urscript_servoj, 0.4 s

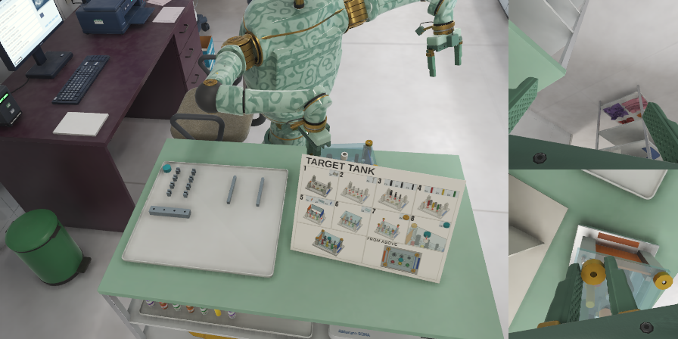R joints 113 45 -102 107 132 -104 6, 474 -209 164, 0 0 -100, -100 6 0, 24. L joints 132 85 -107 127 119 -102 74, 428 378 231, 38 0 -92, 0 100 0, 110. Torso joints 307. Base. Camera 1189 -738 1056, -62 28 -73, 49 87 -8
servoj([1.9645, 0.7939, -1.7720, 1.8674, 2.2983, -1.8127, 0.1077]) # right
rq_move(199) # right
servoj([2.3041, 1.4815, -1.8624, 2.2214, 2.0797, -1.7849, 1.2990]) # left
rq_move(0) # left
set_torso([0.307])
set_base([0.000, 0.000, 0.0000])

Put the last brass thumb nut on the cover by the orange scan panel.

servoj([1.9290, 0.7350, -1.7623, 1.7917, 2.2703, -1.7916, 0.0831]) # right
rq_move(255) # right
servoj([2.3040, 1.4827, -1.8623, 2.2212, 2.0800, -1.7837, 1.2971]) # left
set_base([0.000, 0.000, 0.0002])
